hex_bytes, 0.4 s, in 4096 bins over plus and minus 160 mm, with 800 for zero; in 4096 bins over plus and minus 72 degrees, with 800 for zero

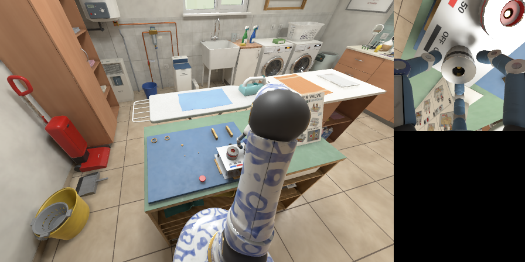R 260 559 475, 2 100 -2, -35 2 94, 60, tips 0 -38 146, 32 19 146, -33 19 146. Base. Camera 685, 0 68 73, 100 0 0

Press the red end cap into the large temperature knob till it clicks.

81F7EC6CE8007FF7E496B8008138017E37F380181D7EC801800800800
